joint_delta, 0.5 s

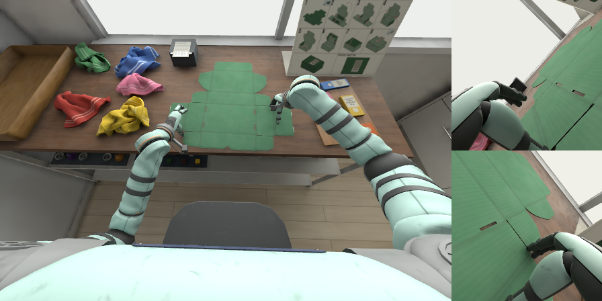R joints 46 41 -35 96 62 -91 66, 562 -192 778, -12 -1 -99, 99 11 -12, 81, tips 13 -10 103, 18 89 104, 3 87 106. L joints 6 14 -11 122 15 -60 31, 497 184 793, 46 -6 -89, -88 11 -47, 81, tips 14 12 103, 18 -89 104, 3 -90 105. Torso joints 198. Base. Head 2 55. Camera 152 2 1294, 41 2 -91, 3 -100 0

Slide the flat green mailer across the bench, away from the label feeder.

R499503501504507492505500t500500500i499501500m499506499 L492499498503492515493500t500508497i500500500m500500500 T499 B488495500
